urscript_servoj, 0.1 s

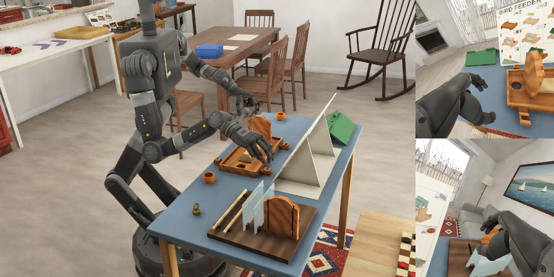R joints 9 13 6 112 -23 -60 46, 524 -395 192, 54 -20 -82, 58 -61 54, 32, tips 15 24 124, 23 70 126, 6 71 125, -10 40 66, -21 39 59. L joints 5 53 -37 133 8 -64 82, 371 188 113, 18 -33 -93, -96 -25 -10, 60, tips 15 -9 124, 24 -84 125, 7 -84 125, -9 -40 66, -21 -40 59. Torso joints 362. Base. Camera 655 -1562 860, -25 86 -44, 97 24 -8
servoj([0.1592, 0.2209, 0.1023, 1.9505, -0.4013, -1.0394, 0.7990]) # right
rq_move(170) # right
set_thumb([0.015, 0.024, 0.124]) # right
set_index([0.023, 0.070, 0.126]) # right
set_middle([0.006, 0.071, 0.125]) # right
set_ring([-0.010, 0.040, 0.066]) # right
set_little([-0.021, 0.039, 0.059]) # right
servoj([0.0875, 0.9281, -0.6389, 2.3227, 0.1471, -1.1138, 1.4246]) # left
rq_move(95) # left
set_thumb([0.015, -0.009, 0.124]) # left
set_index([0.024, -0.084, 0.125]) # left
set_middle([0.007, -0.084, 0.125]) # left
set_ring([-0.009, -0.040, 0.066]) # left
set_little([-0.021, -0.040, 0.059]) # left
set_torso([0.362])
set_base([0.000, 0.000, 0.0000])

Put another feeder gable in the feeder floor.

servoj([0.2204, 0.2183, 0.1204, 1.8889, -0.4701, -1.1183, 0.9475]) # right
set_thumb([0.015, 0.023, 0.124]) # right
set_little([-0.021, 0.040, 0.059]) # right
rq_move(94) # left
set_little([-0.021, -0.039, 0.059]) # left
set_base([0.000, 0.000, -0.0001])
